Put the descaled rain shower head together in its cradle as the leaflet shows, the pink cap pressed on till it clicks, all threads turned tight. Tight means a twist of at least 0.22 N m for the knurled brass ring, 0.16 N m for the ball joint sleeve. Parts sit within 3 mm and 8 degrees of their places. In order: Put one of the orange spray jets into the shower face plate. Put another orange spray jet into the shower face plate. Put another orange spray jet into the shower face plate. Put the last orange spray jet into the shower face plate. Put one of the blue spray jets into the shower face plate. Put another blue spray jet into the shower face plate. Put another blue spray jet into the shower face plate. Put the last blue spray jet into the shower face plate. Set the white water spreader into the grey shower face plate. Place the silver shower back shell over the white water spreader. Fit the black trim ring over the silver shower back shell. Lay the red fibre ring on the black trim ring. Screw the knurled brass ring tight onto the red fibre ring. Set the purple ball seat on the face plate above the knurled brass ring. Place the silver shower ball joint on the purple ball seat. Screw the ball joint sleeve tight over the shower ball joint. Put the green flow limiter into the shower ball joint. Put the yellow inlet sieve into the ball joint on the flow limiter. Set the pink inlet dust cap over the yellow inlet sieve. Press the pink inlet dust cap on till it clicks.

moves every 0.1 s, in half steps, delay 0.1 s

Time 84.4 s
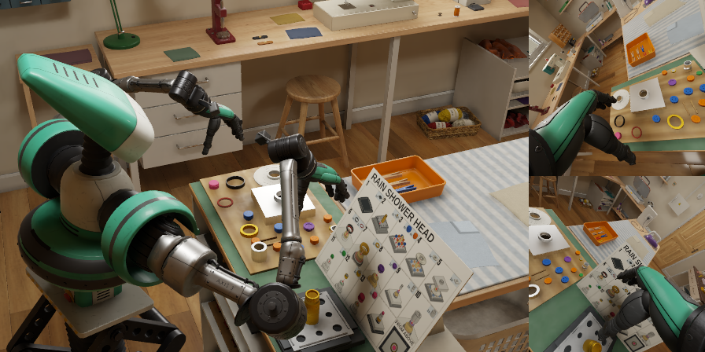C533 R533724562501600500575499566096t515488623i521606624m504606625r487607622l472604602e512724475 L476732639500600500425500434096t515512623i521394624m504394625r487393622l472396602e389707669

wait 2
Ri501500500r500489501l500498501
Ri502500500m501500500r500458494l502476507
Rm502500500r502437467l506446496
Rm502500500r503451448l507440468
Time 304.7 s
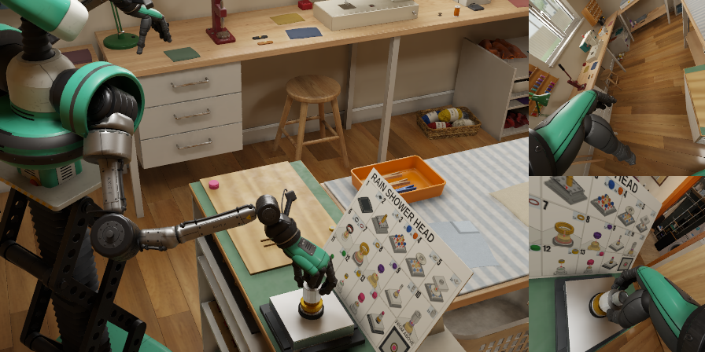C533 R532761534500600500594500466035t514522624i524572625m506572625r490543556l478542551e426726531 L421694719500600500440500420096t515512623i521394624m504394625r487393622l472396602e335688723

R500502500500512500500
R500502500500530500500t506526492i498486497m499487496
R502502500500544500500
R502502500500548502500
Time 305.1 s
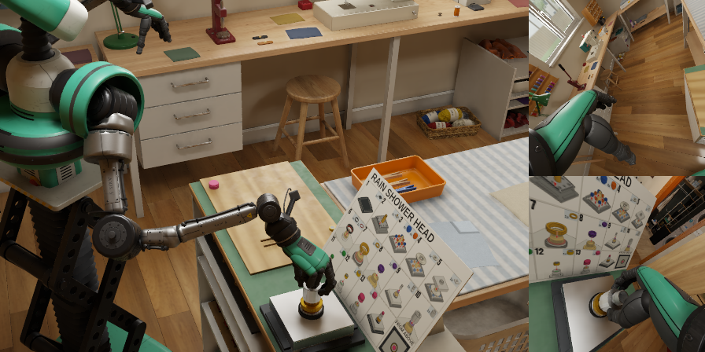C533 R532761534501600500587500451034t512522624i524571625m506571625r490543556l478542551e427728534 L421694719500600500440500420096t515512623i521394624m504394625r487393622l472396602e335688723

R502502500500550502500
R500502500498550502500t510526493i498487497
R500500500498540500500
R500500500500522500500
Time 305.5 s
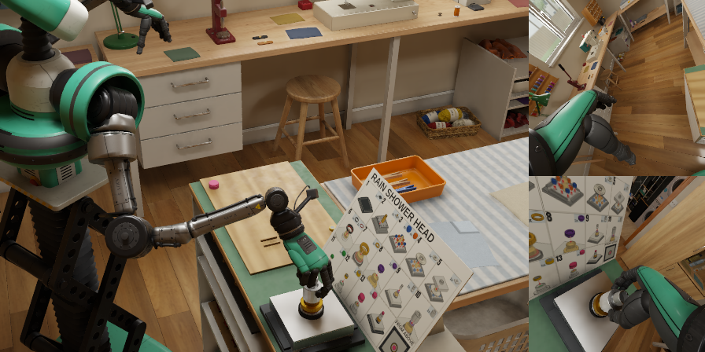C533 R533761534500600500568500426034t510522624i524570625m506571625r490543556l478542551e433731538 L421695719500600500440500420096t515512623i521394624m504394625r487393622l472396602e335688723

R500502500500508500500t512526493e506496498
hold
Rt514527493
R500500500500506500500t514529491i498486496m500486495
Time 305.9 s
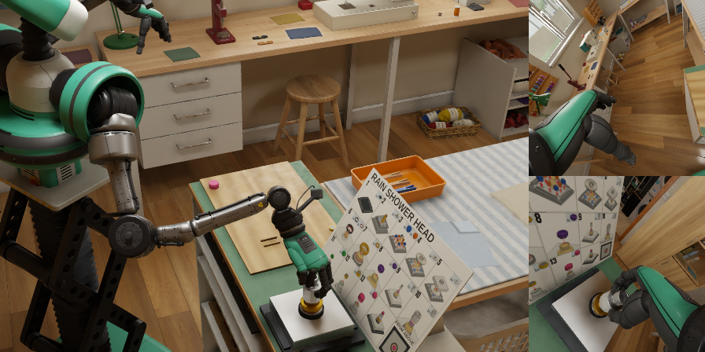C533 R532761534500600500566500425033t510522624i524570625m506571625r490543556l478542551e433730538 L421694719500600500440500420096t515512623i521394624m504394625r487393622l472396602e335688723

R500500500500520500500t514530490i498485496m500485495
R500502500500538500500t515530490
R502502500500550502500t516531490i497485496
R502500502500550502500
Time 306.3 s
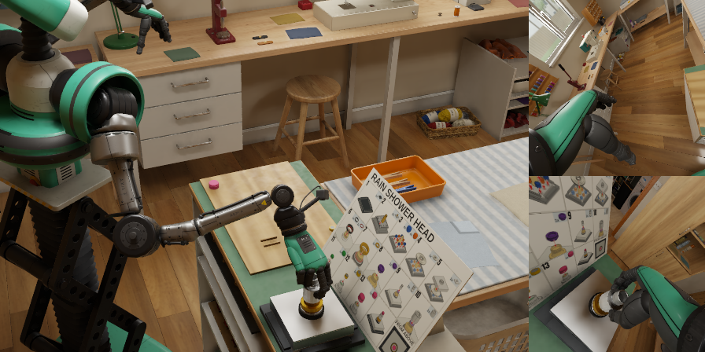C533 R532761533500600500549500413033t509523624i525570625m507571625r490543556l478542551e437732541 L421694719500600500440500420096t515512623i521394624m504394625r487393622l472396602e335688723

R502500502500534500500
hold
hold
hold
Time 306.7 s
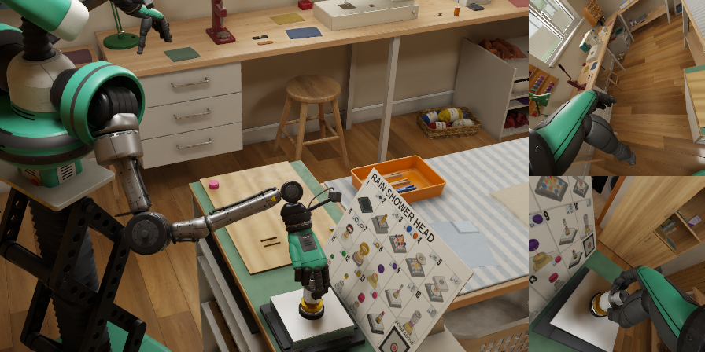C533 R533761534500600500537500407033t514523624i525570625m507572625r490543556l478542551e441732543 L421695719500600500440500420096t515512623i521394624m504394625r487393622l472396602e335688723

Rt507516496i498492498m499491497
Rt499500500i500499500m500499500
Rt500499500i500501500m500501500
Rt501499500i500502500m500501500
R500500500t501498500i499502500m500502500
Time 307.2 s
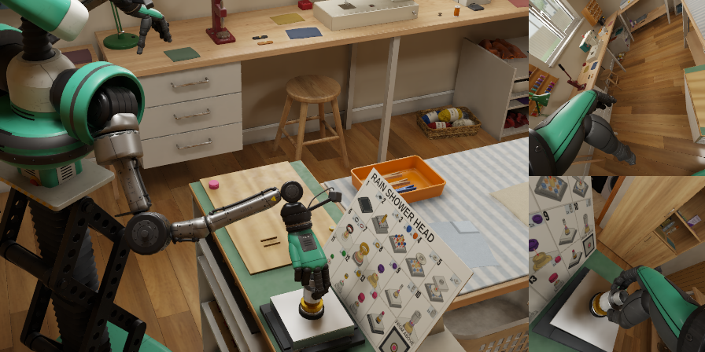C533 R533761534500600500536500407037t513521624i526572625m506574626r490543556l478542551e441732543 L421695719500600500440500420096t515512623i521394624m504394625r487393622l472396602e335688723

Rt501498500i499502500m500502500
R500496500t501493500i499507500m500507500r500500503l501498502
R500490500t501494500i499506500m500504500r500499504l501497503
R500480500t501496500i499503500r500497504l500498505
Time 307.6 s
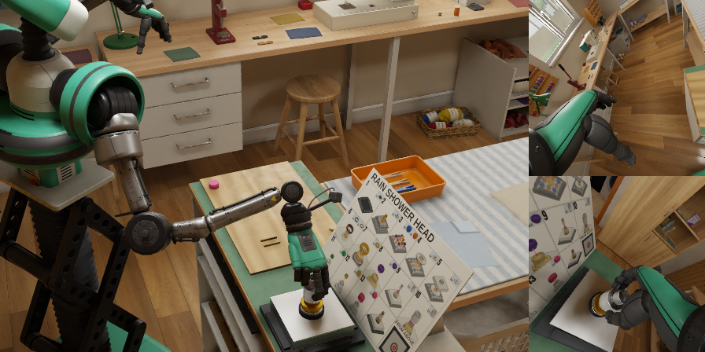C533 R532761534500600500536500407049t514515624i525579625m506579626r490542559l479540553e441732543 L421695719500600500440500420096t515512623i521394624m504394625r487393622l472396602e335688723

R500468500t501499500r500498505l500499504
R500454500r500499505
R500444500r500501503l501500502e516484488
R500448500t500501500r500500502
